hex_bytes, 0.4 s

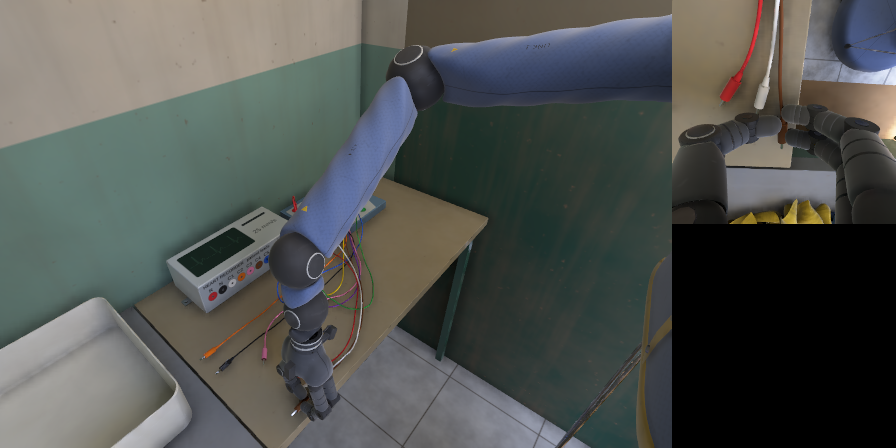R -80 759 400, -6 99 -9, 75 -1 -66, 1, tips 0 -15 159, 15 6 161, -15 12 160. Base. Camera 778, -1 60 80, 100 2 0

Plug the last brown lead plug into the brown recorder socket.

8A868C53F7C185CAD1FFF800800800800800800800800800800800800
